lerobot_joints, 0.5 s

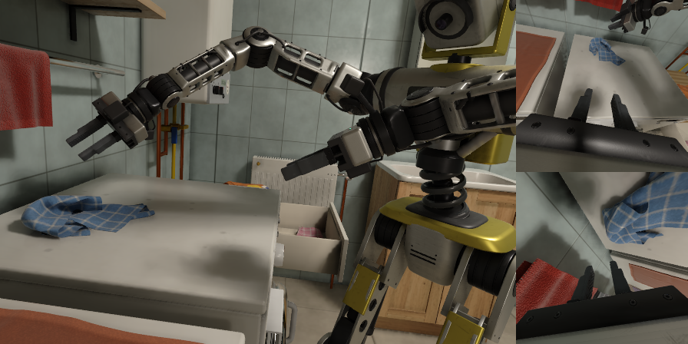R joints -59 137 25 73 79 -9 6, 676 -412 1002, 81 -3 -59, -41 68 -61, 30. L joints 101 32 -109 125 -152 37 77, 426 -59 1016, 51 -70 -50, -81 -58 0, 35. Torso joints 406. Base. Camera 786 304 1120, -61 -77 -22, -79 61 8
{"right_j1.pos": -59.3, "right_j2.pos": 137.3, "right_j3.pos": 24.6, "right_j4.pos": 73.1, "right_j5.pos": 79.4, "right_j6.pos": -9.3, "right_j7.pos": 5.7, "right_grip.pos": 27, "left_j1.pos": 100.6, "left_j2.pos": 32.1, "left_j3.pos": -109.2, "left_j4.pos": 125.2, "left_j5.pos": -151.8, "left_j6.pos": 36.7, "left_j7.pos": 76.6, "left_grip.pos": 32, "t1.pos": 405.9, "forward.pos": 0.0, "left.pos": 0.0, "turn_left.pos": 0.0}

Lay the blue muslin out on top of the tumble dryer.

{"right_j1.pos": -54.0, "right_j2.pos": 133.2, "right_j3.pos": 27.1, "right_j4.pos": 79.4, "right_j5.pos": 83.6, "right_j6.pos": -16.2, "right_j7.pos": 9.6, "right_grip.pos": 27, "left_j1.pos": 100.5, "left_j2.pos": 32.1, "left_j3.pos": -109.3, "left_j4.pos": 125.1, "left_j5.pos": -151.8, "left_j6.pos": 36.7, "left_j7.pos": 76.6, "left_grip.pos": 32, "t1.pos": 406.3, "forward.pos": 0.0, "left.pos": 0.0, "turn_left.pos": 0.0}
